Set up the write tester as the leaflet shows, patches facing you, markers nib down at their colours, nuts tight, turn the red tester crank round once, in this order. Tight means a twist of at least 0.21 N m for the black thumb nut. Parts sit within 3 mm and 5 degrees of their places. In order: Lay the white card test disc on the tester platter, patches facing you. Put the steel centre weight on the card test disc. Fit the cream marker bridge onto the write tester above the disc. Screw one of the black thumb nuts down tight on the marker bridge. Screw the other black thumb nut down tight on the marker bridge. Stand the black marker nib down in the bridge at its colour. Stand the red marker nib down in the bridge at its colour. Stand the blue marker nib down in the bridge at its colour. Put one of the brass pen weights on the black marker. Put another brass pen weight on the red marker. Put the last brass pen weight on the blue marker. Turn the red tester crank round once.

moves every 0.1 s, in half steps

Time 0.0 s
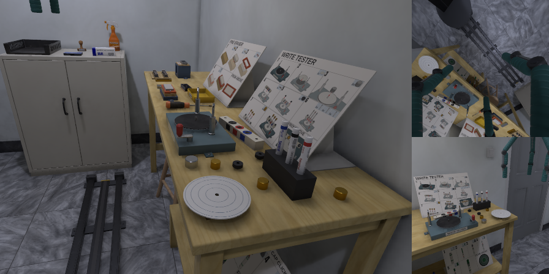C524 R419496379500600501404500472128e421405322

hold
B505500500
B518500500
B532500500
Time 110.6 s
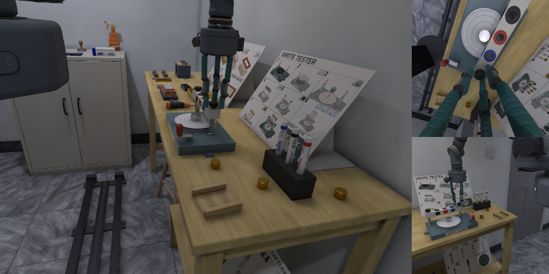C524 R511549429501600501497499600037e479431404

R498500500500392500500
R500500500500392502500
R502500500500390502500
R502500498502390500500
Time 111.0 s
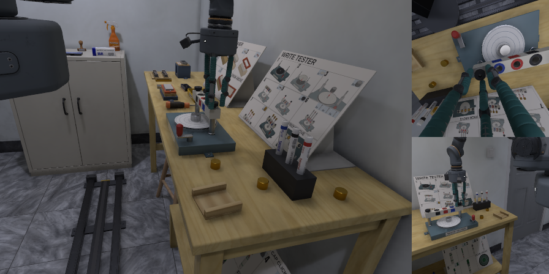C524 R511549429500600500424500565037e481430405

R500500500502392500500
R498500500500392500500
R500500500500390500500
R500500500500390502500
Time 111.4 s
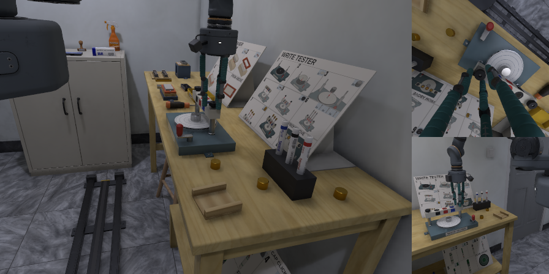C524 R511549429501600500401501487037e483428405

R502500500500392502500
R500500500502392500500
R500500500502392500500
R500500500500390500500
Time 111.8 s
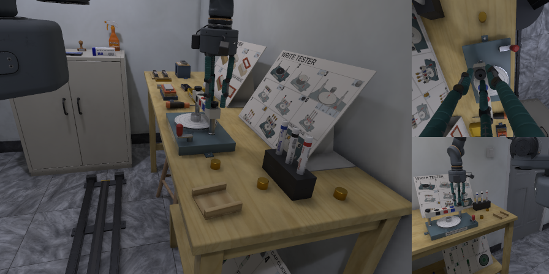C524 R511549429501600500452501412037e486427404

R500500500500390500500
R500500500500392500500
R500500500500390502500
R500500500500398502500
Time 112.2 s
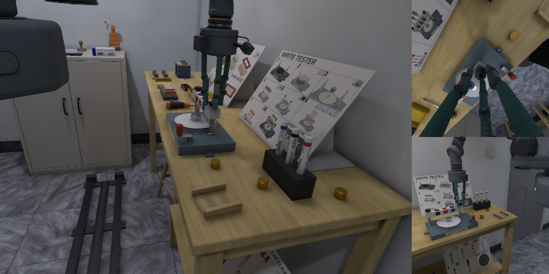C524 R511549429500600500523500403036e487427404

R500500500502436500500
hold
R500500500500498500500
hold
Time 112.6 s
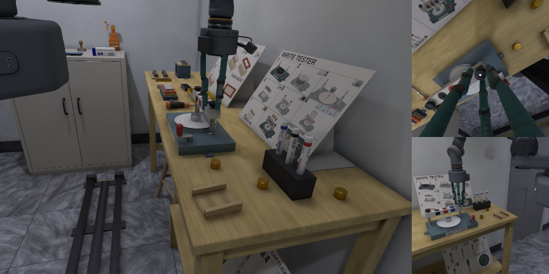C524 R511549429500600500540500408037e488427404

hold
R500500500500546500487
R500498500500592500500
R500498500500610500500e485504503
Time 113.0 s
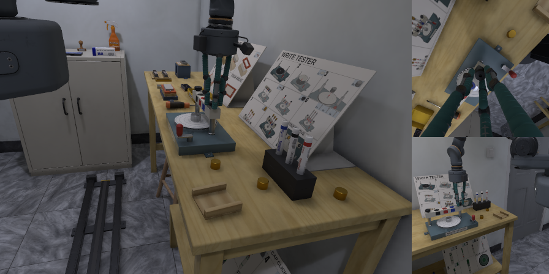C524 R511549429500600501497501400027e487427404

R500500500498610500500
R500500502498610500500
R500500502500610500500
R500500500500610498496
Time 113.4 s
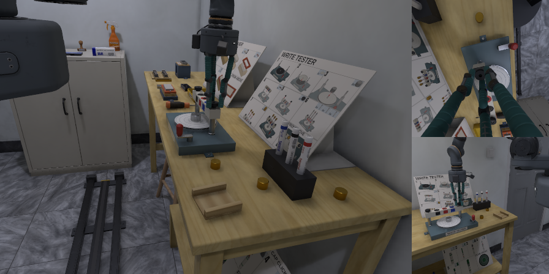C524 R511549429500600500423500436026e485428404

R500500500498608500500
R500500500500610500500
R500500502500610500500
R500500502500610500500
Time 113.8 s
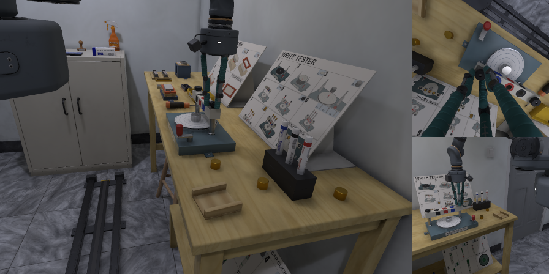C524 R511549429500600500401500514026e483429405

R500500502500610500500
R500500500500610500500
R500500500500608500500
R500500502498608500500
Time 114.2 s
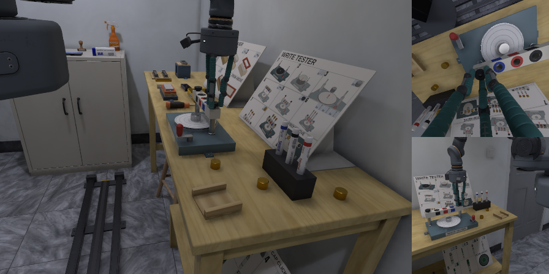C524 R511549429500600501444499583026e481430404

R500500502498610500500
R500500502500610500500
R500500500500610498500e484510497
R500500502500610498500
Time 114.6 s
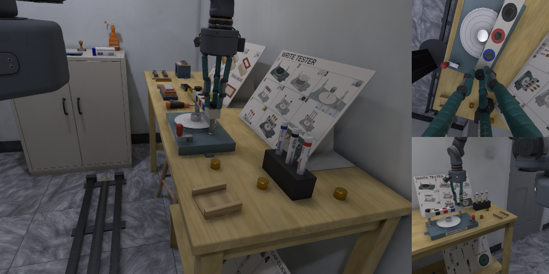C524 R511549429500600500525500597026e479432404

R500500502498610500500
R500500502498610500500
R500500502500610500500
R500498502500610498500
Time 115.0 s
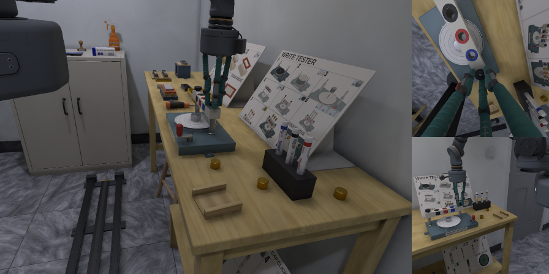C524 R511549429500600500589500546026e477433404

R500498502500610498500
R500498502500610500500
R500498502500608500500
R500498502498610500500
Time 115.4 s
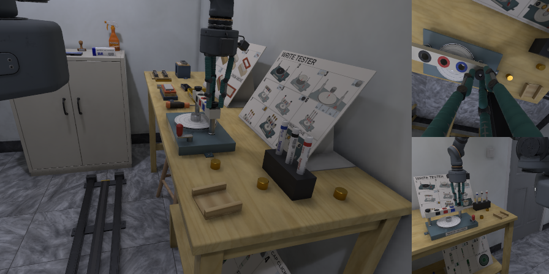C524 R511549429500600501594500466026e475435404

R500498502498596500510
R500498502500516500500
R500498502502434500500
R500500498500396500500
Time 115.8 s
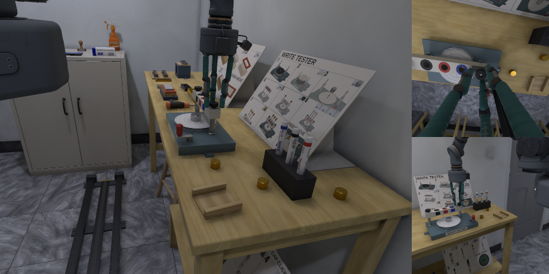C524 R511549429500600500598500482036e475434404

R500502498500388500500
R500500500500390500500
R500500500502390500500e504496499
R500500500502390502500
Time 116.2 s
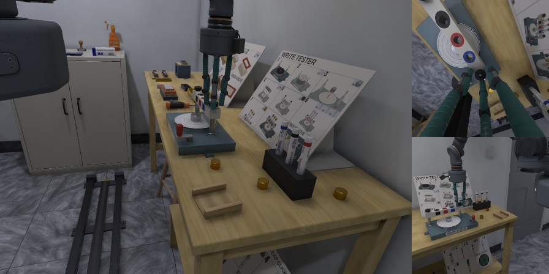C524 R511549429500600501585499553036e476433404

R500500500500392500500
R500500500500392500500
R500500500500390500500
R500500500502390500500
